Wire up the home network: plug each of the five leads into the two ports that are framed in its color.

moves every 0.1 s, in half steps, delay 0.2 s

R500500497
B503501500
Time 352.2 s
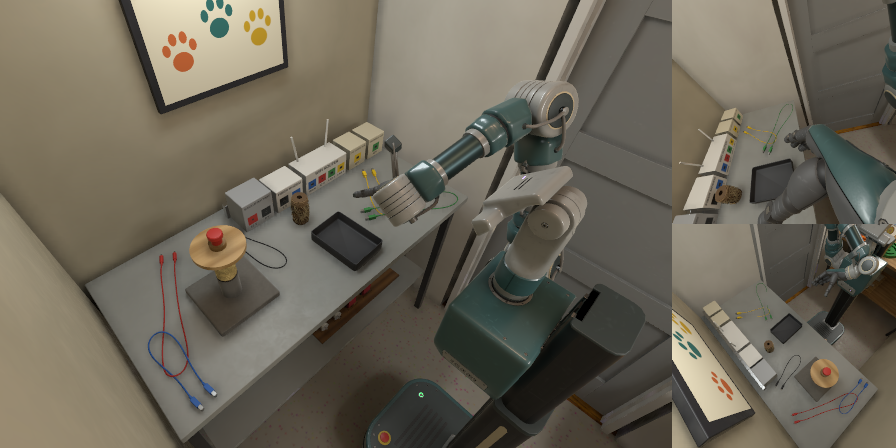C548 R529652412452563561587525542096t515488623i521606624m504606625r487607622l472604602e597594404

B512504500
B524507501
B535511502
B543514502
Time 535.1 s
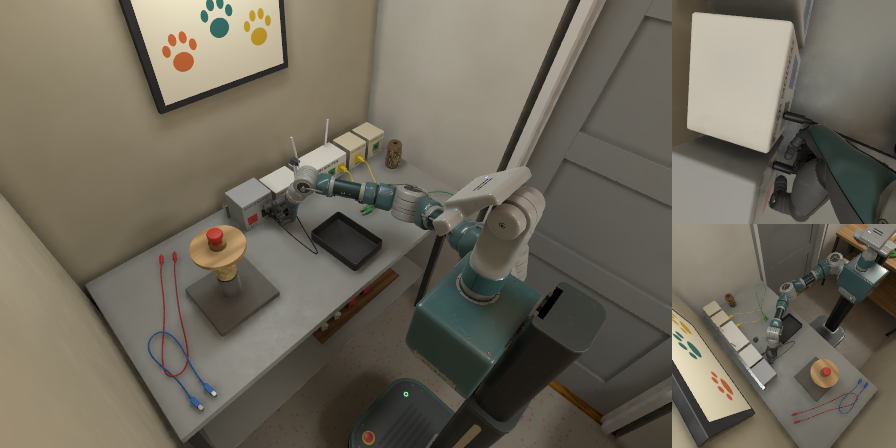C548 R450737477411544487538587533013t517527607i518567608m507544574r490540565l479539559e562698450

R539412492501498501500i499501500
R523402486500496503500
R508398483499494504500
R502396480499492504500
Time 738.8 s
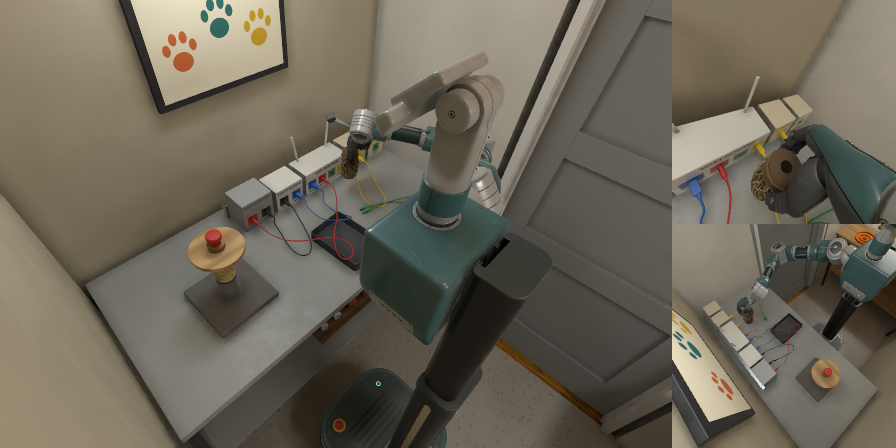C548 R521704516483598505529500596051t515510624i524577625m506576625r490543556l478542551e601660464

R444498431
R441498428
R441498431
R441500431
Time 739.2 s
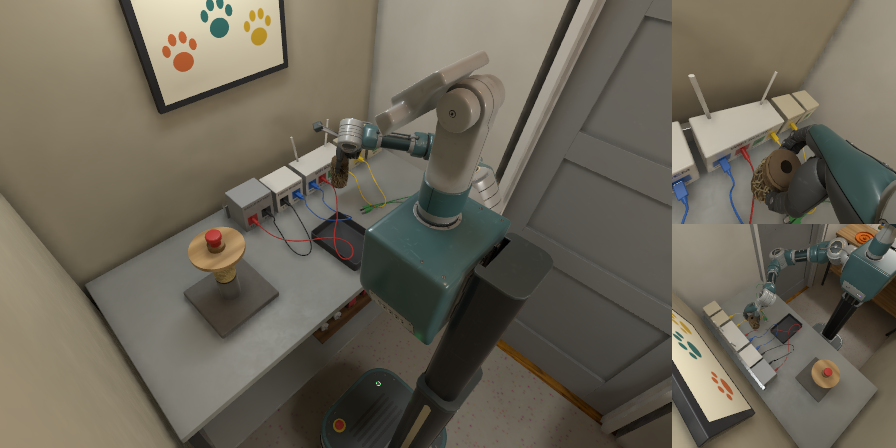C548 R511705504484599505529500596051t515510624i524577625m506576625r490543556l478542551e594664465

R443502432e442518501
R443502432
R441504434
R442510436497498500500
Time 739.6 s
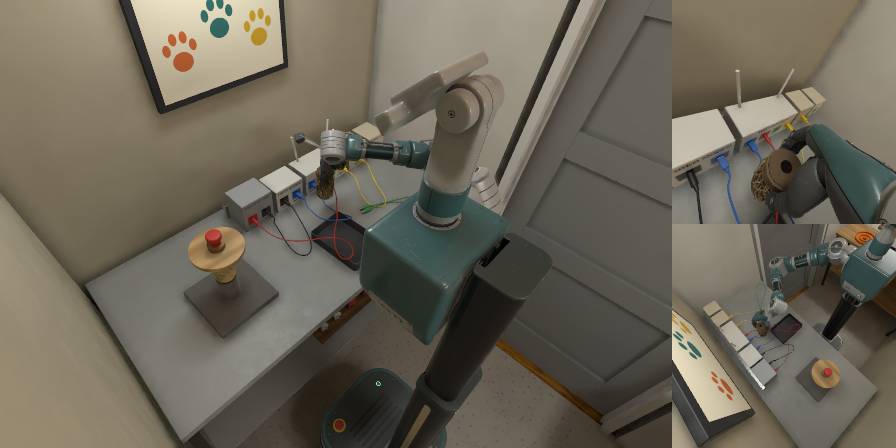C548 R498705490484599505529500596051t515510624i524577625m506576625r490543556l478542551e582669466

R449530446
R460546458500500500500t500515499
R477556474e480522487
R489550488
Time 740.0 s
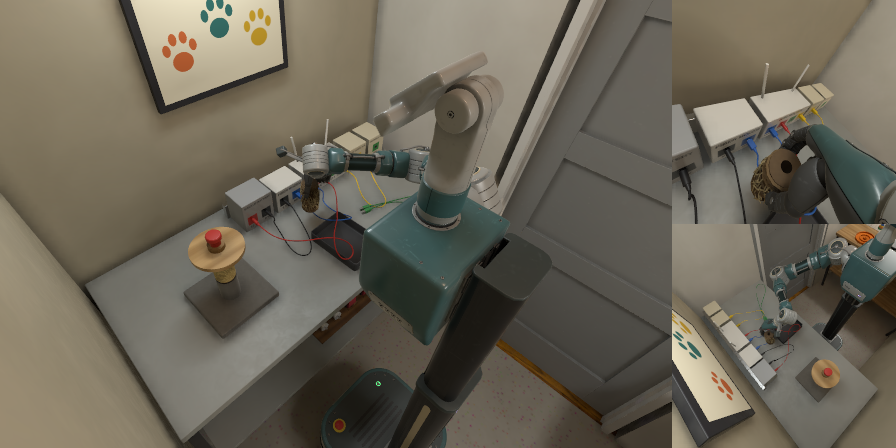C548 R486710478484599504528501596051t515510624i524577625m506576625r490543556l478542551e569674463

R498530496
R501510496
hold
hold
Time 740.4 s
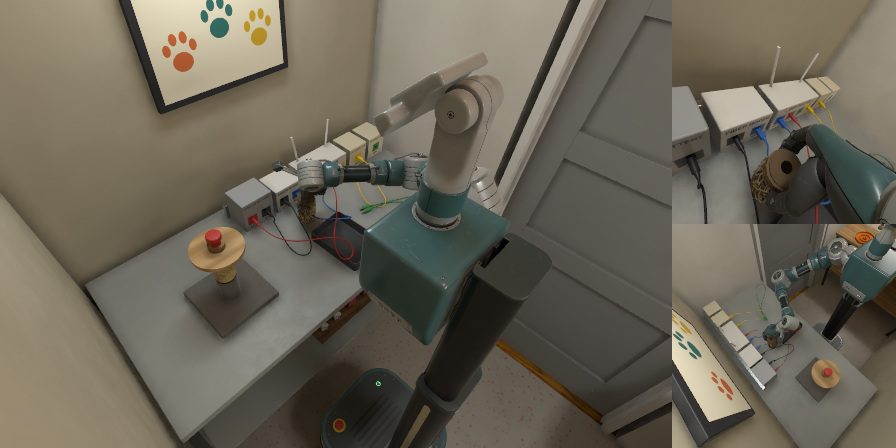C548 R484719476484599504529501596051t515510624i524577625m506576625r490543556l478542551e566678461

hold
R500502497
R500506497
R500510497
R501510499
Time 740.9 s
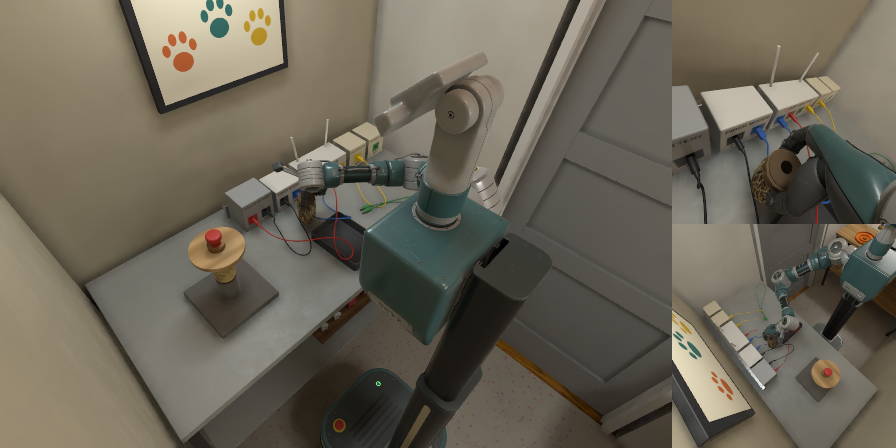C548 R484719476483599504529501596051t515510624i524577625m506576625r490543556l478542551e566678461

R503510500
R504508501
R506508503
R506506503
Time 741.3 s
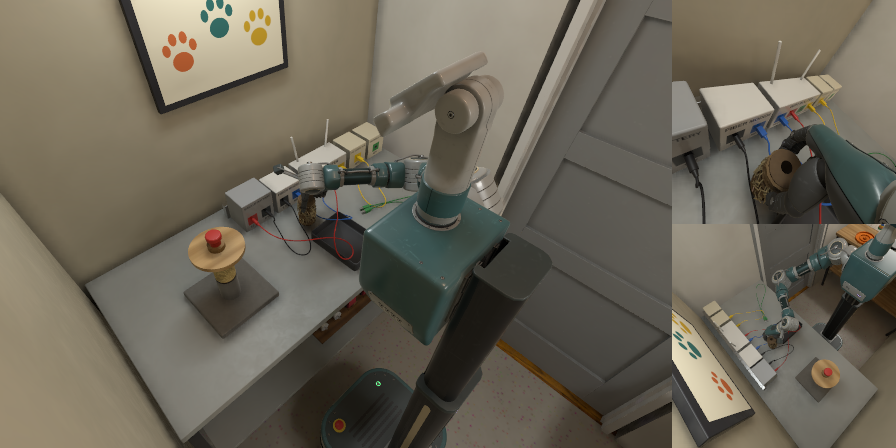C548 R484722476484599504529501596051t515510624i524577625m506576625r490543556l478542551e567679460

R506506503
R501504501
R499504499
R498504496
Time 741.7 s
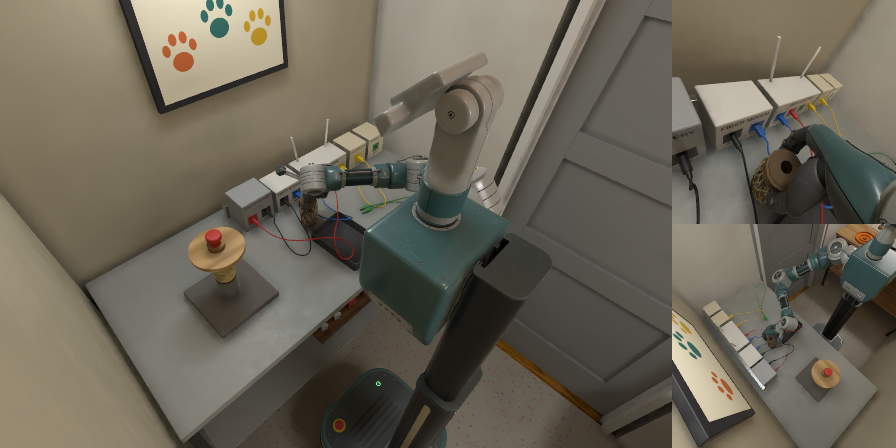C548 R486724477484599504529501596051t515510624i524577625m506576625r490543556l478542551e568680460

R501504496
R500502497
R500502497
R500504497
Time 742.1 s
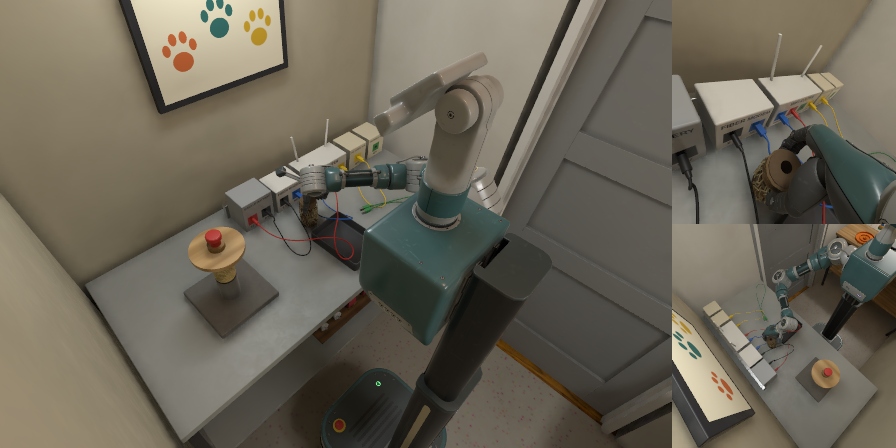C548 R486725477484599504529501596051t515510624i524577625m506576625r490543556l478542551e568680460

R500506497
R500504497
R500504497
R500498497
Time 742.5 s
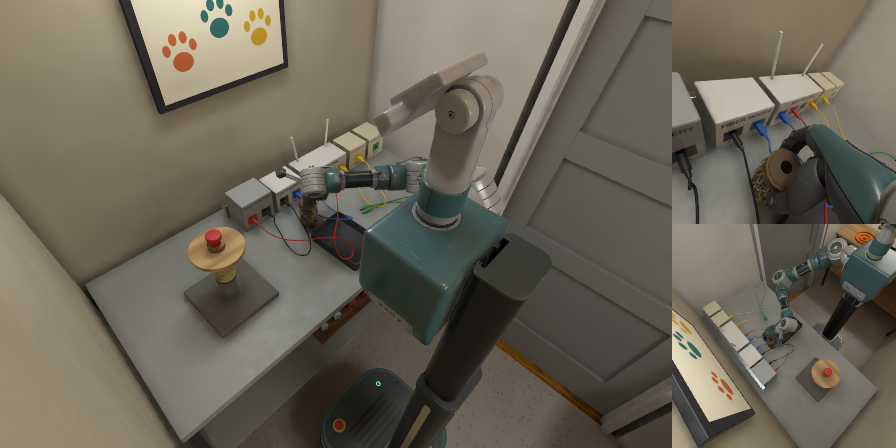C548 R486726477483599504528501596051t515510624i524577625m506576625r490543556l478542551e568680460

hold
hold
hold
hold
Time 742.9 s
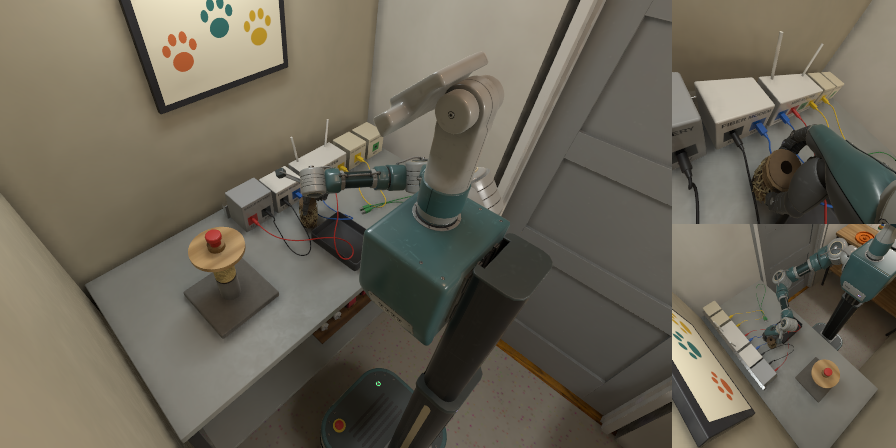C548 R486726477484599504528501596051t515510624i524576625m506576625r490543556l478542551e568681460

hold
Rt500508500i499496500m500496500
Rt500501500i500499500m500499500
Rt500499500i500501500m500501500
Rt500499500i500502500m500502500
Rt500499500i500503500m500503500
Rt500498500i500503500m500503500
Rt500492500i500510500m500511500r500498504l500499503
Rt501490500i500513500m500514500r500499503
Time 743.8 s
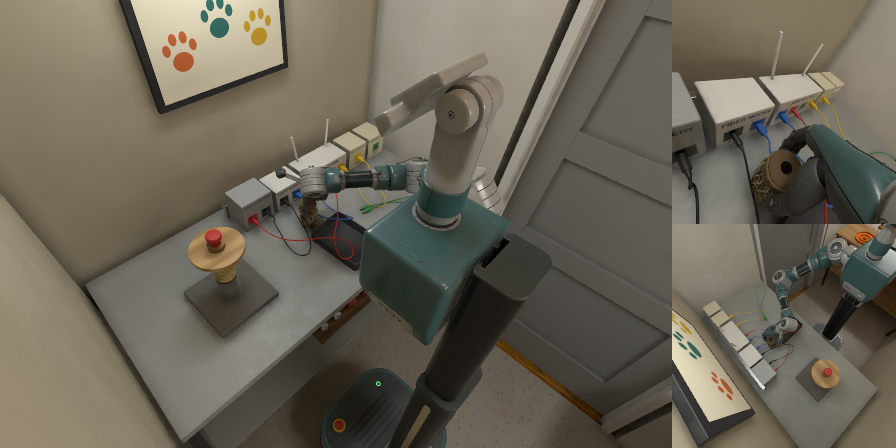C548 R486726477484599504528501596056t514507624i524578625m506578625r490543556l478542551e568681460

Rt501494500r500498507l501498506
Rt501500500r500499504l500499503
Rt500502500r500500504l500500503
Rr500500502l500500502
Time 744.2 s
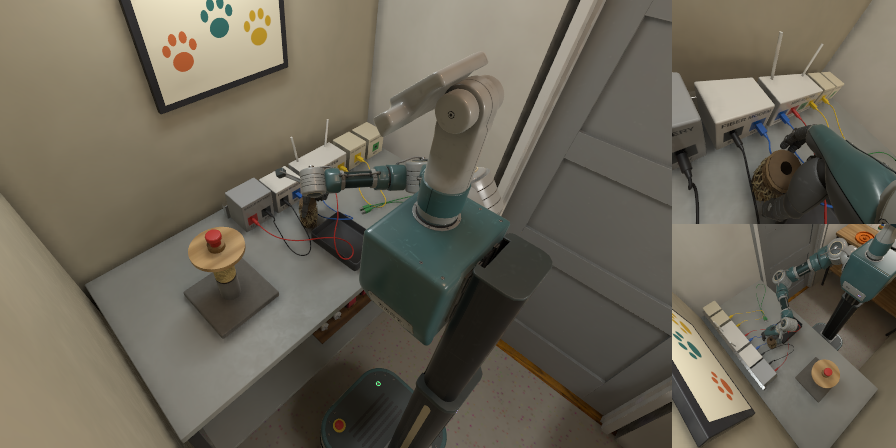C548 R486726477484599504529501596078t515498625i524591625m506592626r490542560l478540554e568681460

Rr500500502
Rr500500502
Rr500500502l501500501
Rr500499501
Rr500499501
Rl500499501
hold
R500500497
hold
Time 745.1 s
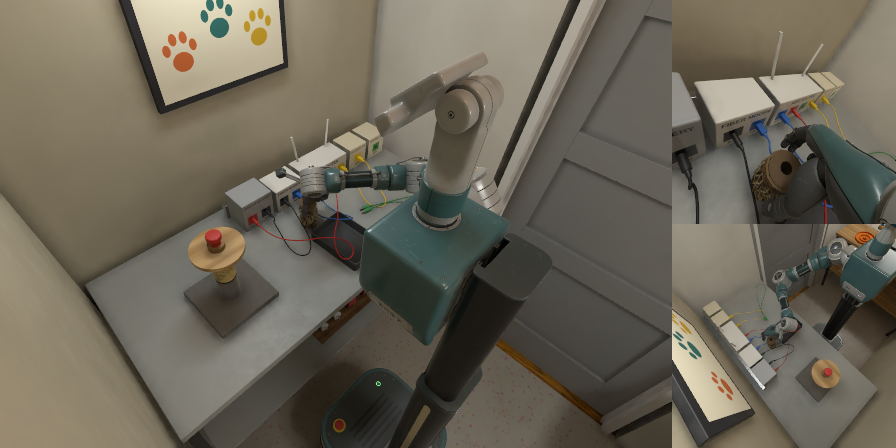C548 R486726477484599504528501596077t515500624i524592625m506593625r490540566l479539559e568681460

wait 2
R501472499
R501446499
R500434497
R501438496
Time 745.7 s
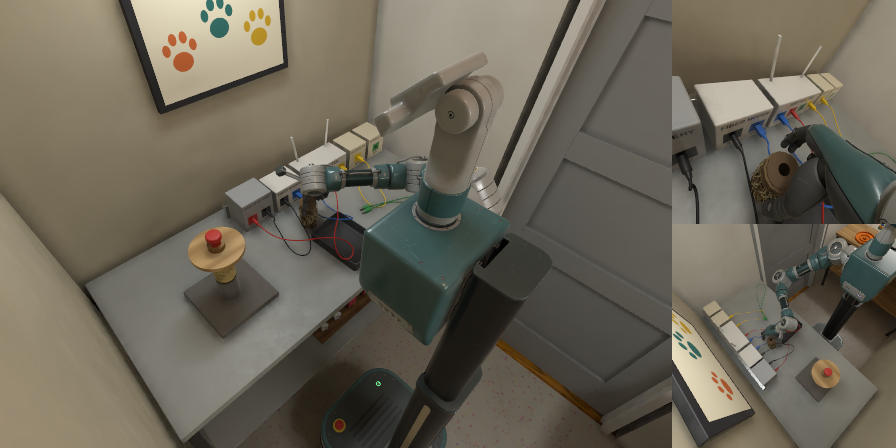C548 R486724477484599504529501596077t515500624i524592625m506593625r490540566l479539560e568680460

R501460496
hold
hold
hold
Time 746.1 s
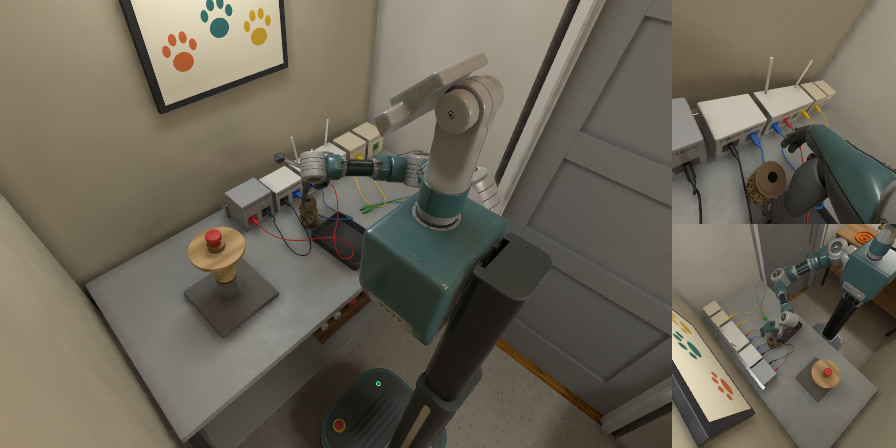C548 R486712477483599504529501596077t515500624i524592625m506593625r490540566l479539560e567677462

R500480500t500505500i500494500m500495500
R501460501500496503500t500511500i500488500m500489500e503480511
R503450511498492509500t500511500i500488500m500488500e519474515
R507454519494486513500t500511500i500488500m500488500e539476514
R508470526491482516500t500510500i500488500m500488500
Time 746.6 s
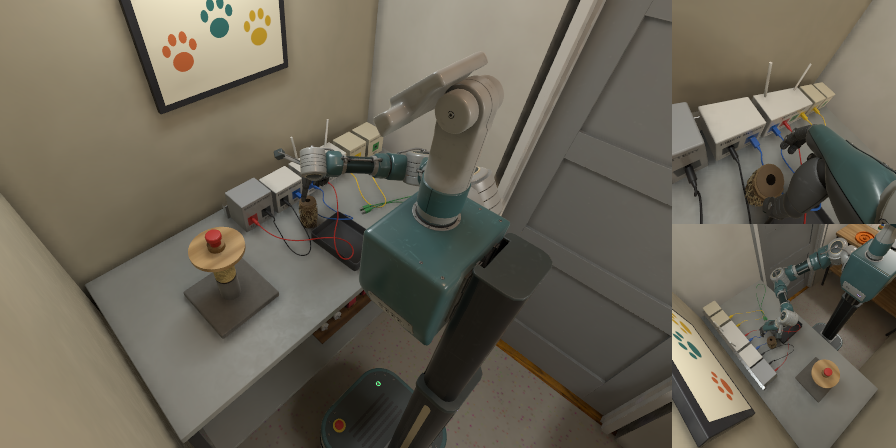C548 R486710478483598504528501596072t515503625i524589625m506591626r490540566l479539560e567675463

R509488532490480518500t500510500i500488500m500488500
R509504532488480519500t500509500i500495500m500494500
R506510529490480518500t500509500i500496500m500494500
R504508517493488510500t500502499m500497499
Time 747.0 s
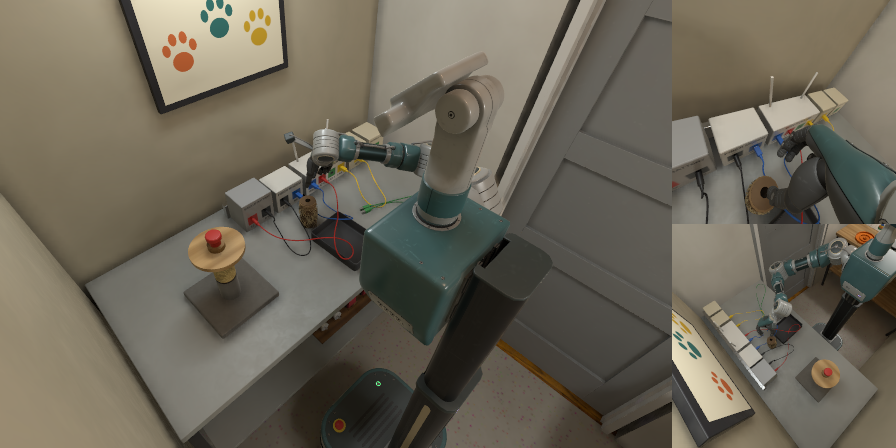C548 R487702483472596495515510598039t515518625i524571625m506573626r490540566l479539560e577671465

Rt500501500m500498500
Rt500501500m500499500
Rt500507499i500497499m500497499r500500499l500500499
Rt500502500i500499500m500499500r499500500l501500500
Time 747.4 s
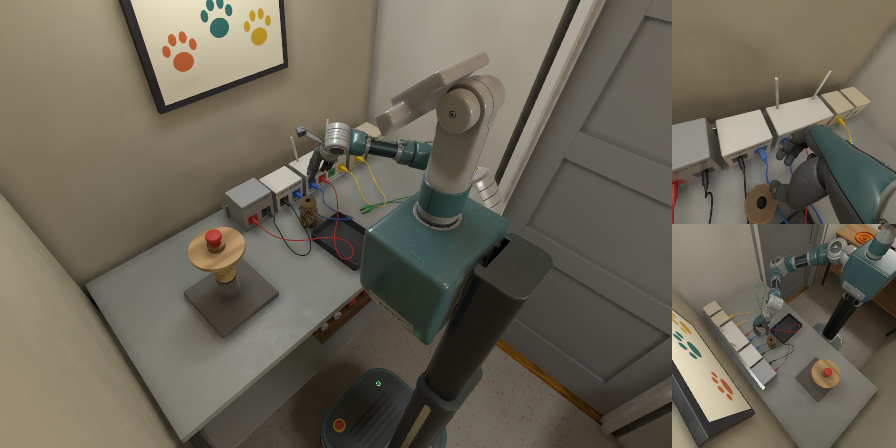C548 R488704488466593487505516599028t515524624i524568625m506568625r490540566l479539560e584670465

Rt500503500i500498500m500498500 B498495500
Rt500499501i500501501m500501501r500500501l500500501 B495485500
Rt500499500i500501500 B492474501
R507498501 B490465500
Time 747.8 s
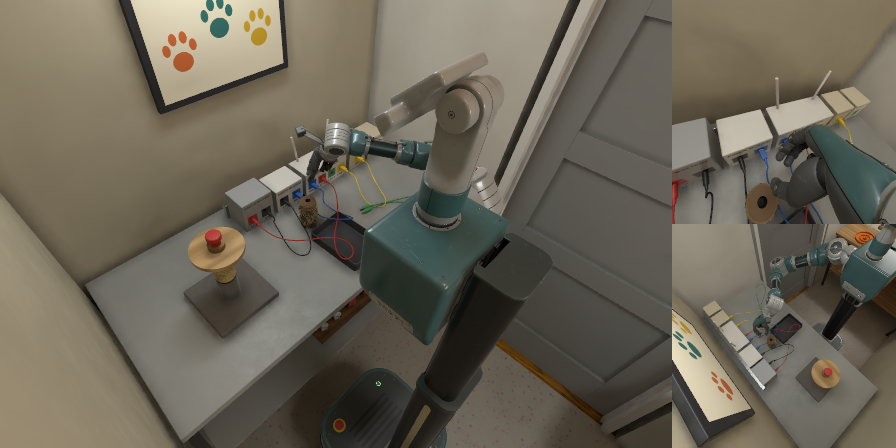C548 R488704487466593487505516599023t515528624i524566625m506566625r490540566l479539559e585670465

B488459500
B486455500
B486455501
B486456501
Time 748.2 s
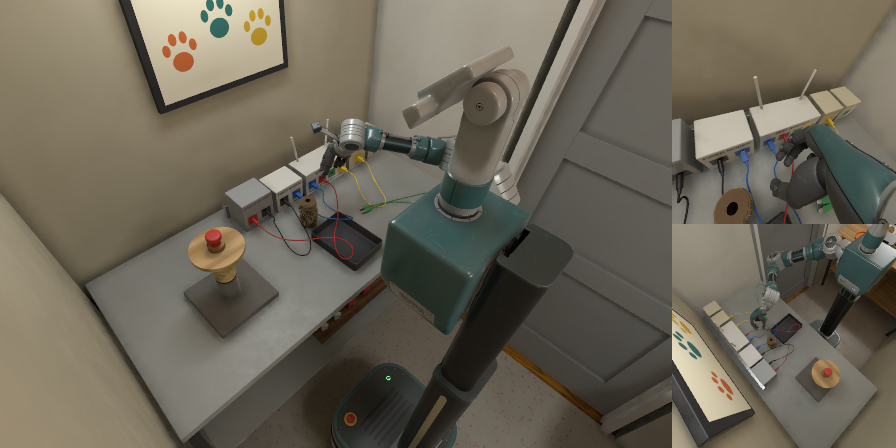C548 R501704494466593487505516599025t515527624i524567625m506566626r490540566l478539560e598670471

B488461501
B490467501
R498500496500500500500 B493476501
B496486500
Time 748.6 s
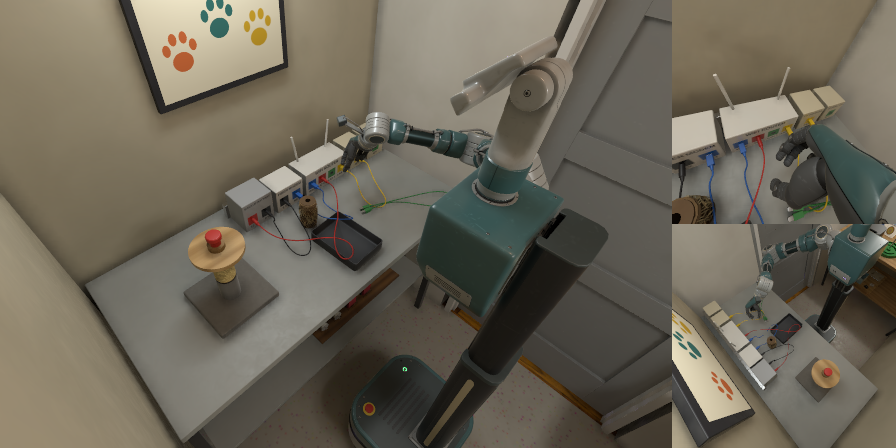C548 R518704503466593487505516599025t515527624i524567625m506566626r490540566l478539560e614670480

hold
hold
R498498496
hold
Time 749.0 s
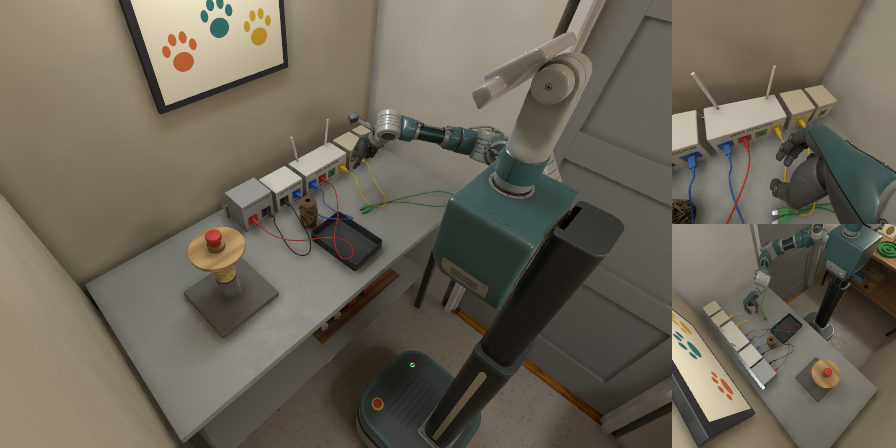C548 R525704506465593486505516599025t515527624i524567625m506566626r490540566l478539560e621671483

hold
hold
R500498497
hold
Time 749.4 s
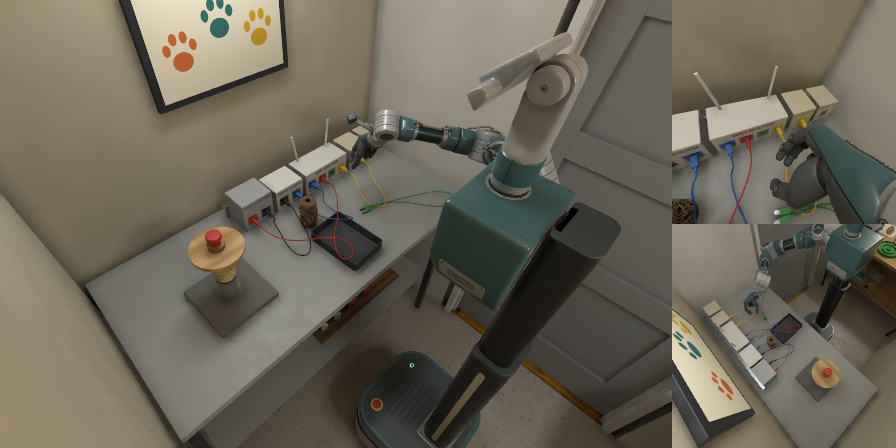C548 R524704506466593486505516599025t515527624i524567625m506566626r490540566l478539560e621670483

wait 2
Ri500501500
Rt500493501i499509502m500494495
Rt500483502i498521502m499481480
Rt500470501i494532500m499480465
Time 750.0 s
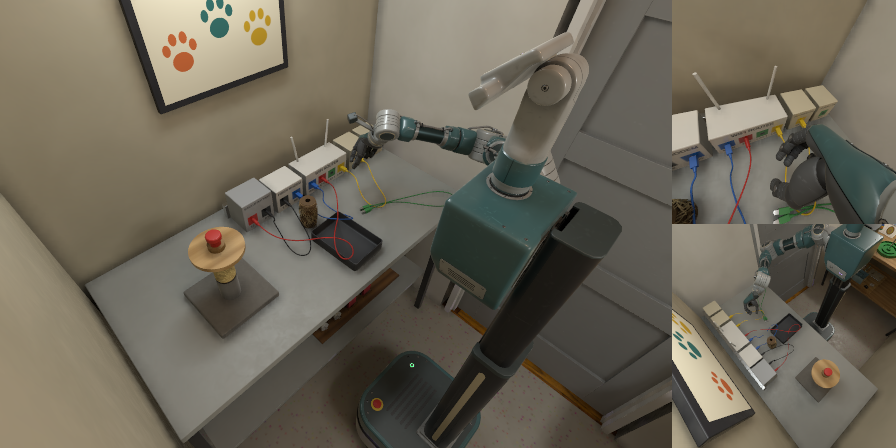C548 R524704506466593486505516599025t515527624i524567625m506566626r490540566l478539560e621670483

Rt500469498i494526498m501485459
Ri494515497m501494472
Rt500489497i496508497m501499485
Rm500500494
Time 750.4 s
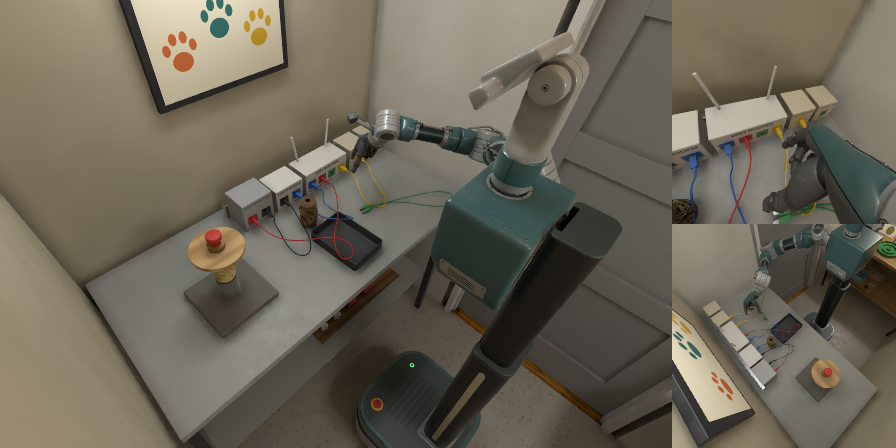C548 R524704506466593486505516599058t515499626i519598626m505545590r490540566l478539560e621670483

hold
Ri500503499
hold
hold
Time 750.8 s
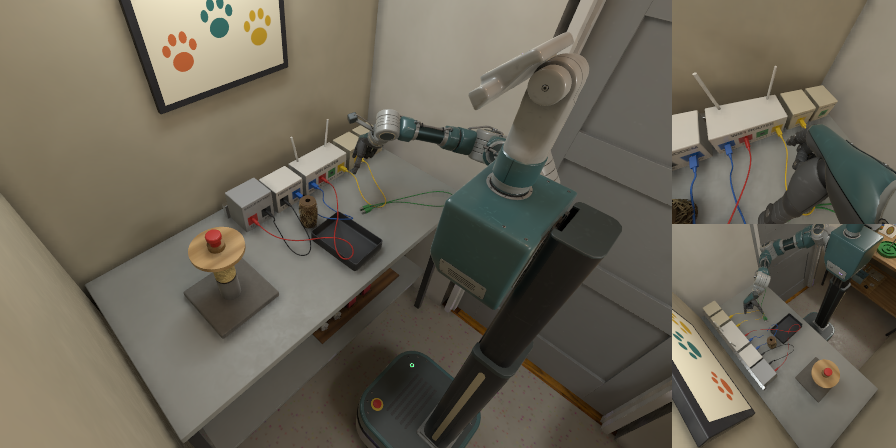C548 R524704506466593486505516599070t515488623i515604624m506543575r490540566l478539560e621670483

hold
hold
R528520493501492511500t500508502i500497501
R553542489502484521500t500514502i500492502
R563558490502476521500t500516501i500489501
